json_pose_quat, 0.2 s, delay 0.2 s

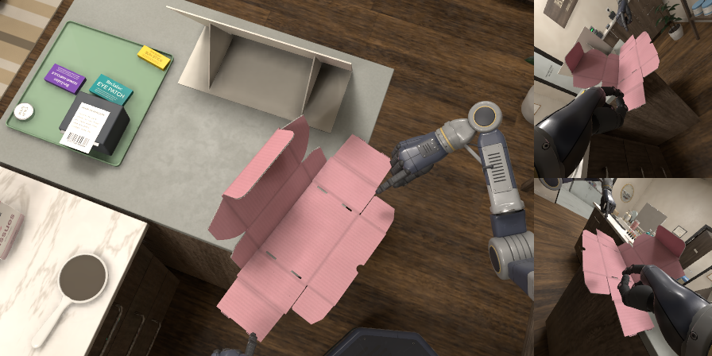R 474 -279 941, 10 33 -94, 27 90 34, 0, tips 33 78 94, 29 110 121, 6 40 64, -10 37 58, -22 37 54. L 401 267 958, 23 -7 -97, -46 87 -17, 0, tips 32 -78 94, 29 -110 121, 5 -40 64, -10 -38 59, -22 -38 55. Base. Camera 358 223 2096, 26 -22 -94, -64 -77 0
{"right": {"position": [0.474, -0.279, 0.941], "rotation": [0.023, 0.145, 0.974, 0.172], "gripper": 0.000, "thumb": [0.033, 0.078, 0.094], "index": [0.029, 0.110, 0.121], "middle": [0.006, 0.040, 0.064], "ring": [-0.010, 0.037, 0.058], "little": [-0.022, 0.037, 0.054]}, "left": {"position": [0.401, 0.267, 0.958], "rotation": [0.106, -0.244, 0.962, -0.063], "gripper": 0.000, "thumb": [0.032, -0.078, 0.094], "index": [0.029, -0.110, 0.121], "middle": [0.005, -0.040, 0.064], "ring": [-0.010, -0.038, 0.059], "little": [-0.022, -0.038, 0.055]}, "base": [0.000, 0.000, 0.000]}

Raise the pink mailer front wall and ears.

{"right": {"position": [0.532, -0.281, 0.927], "rotation": [0.032, 0.222, 0.963, 0.150], "index": [0.029, 0.110, 0.122]}, "left": {"position": [0.379, 0.224, 0.935], "rotation": [0.078, -0.327, 0.939, -0.077], "thumb": [0.032, -0.077, 0.095], "index": [0.029, -0.109, 0.122], "middle": [0.005, -0.040, 0.065], "little": [-0.022, -0.037, 0.055]}}
